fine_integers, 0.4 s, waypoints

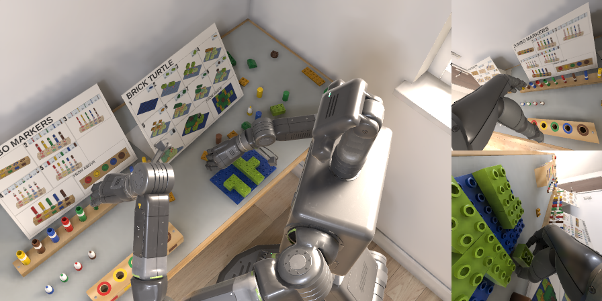R 352 -229 20, 56 -25 -79, 40 92 0, 28, tips 15 17 125, 15 76 126, 6 44 74, -10 40 66, -21 39 60. L 469 136 335, 0 0 -100, -100 0 0, 96, tips 15 12 123, 21 -106 124, 4 -106 125, -13 -107 122, -28 -104 102. Base. Camera 92 596 1455, 14 -51 -85, -95 -32 4
35210,-22945,1962,5068,24389,-1757,2791,1507,1714,12488,1476,7634,12555,640,4374,7442,-971,4007,6598,-2101,3894,5953,46944,13586,33543,22210,-22204,-19,9600,1506,1198,12309,2108,-10566,12423,400,-10620,12530,-1253,-10689,12155,-2813,-10438,10221,0,0,0

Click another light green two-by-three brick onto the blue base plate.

35222,-22952,1991,5070,24393,-1760,1399,1515,2775,12494,1484,6634,12561,582,4364,7401,-991,4054,6535,-2069,3897,5955,46965,13582,33532,22206,-22199,-9,9600,1506,1198,12309,2108,-10566,12423,400,-10620,12530,-1252,-10689,12155,-2813,-10438,10221,-4,3,1
